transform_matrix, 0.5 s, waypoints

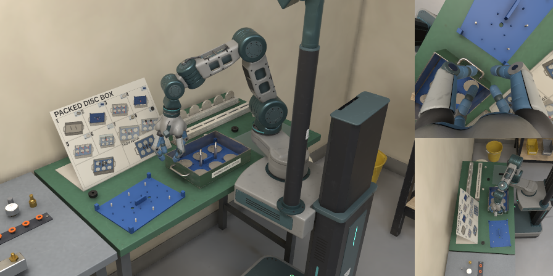R 402 245 111, 4 5 -100, 99 -15 3, 46, tips 0 -32 157, 32 0 158, 0 33 158, -33 0 158. Base. Camera -650 1221 1022, 57 -64 -51, -74 -67 0
matrix: 0.145 0.989 0.041 0.402 0.988 -0.147 0.054 0.245 0.059 0.032 -0.998 0.111; gripper: 0.046; thumb: 0.000 -0.032 0.157; index: 0.032 0.000 0.158; middle: 0.000 0.033 0.158; ring: -0.033 0.000 0.158
base: 0.000 0.000 0.000

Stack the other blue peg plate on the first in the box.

matrix: -0.510 0.860 0.002 0.382 0.860 0.510 0.022 0.365 0.018 0.013 -1.000 0.083; thumb: 0.000 -0.033 0.158; index: 0.033 0.000 0.158
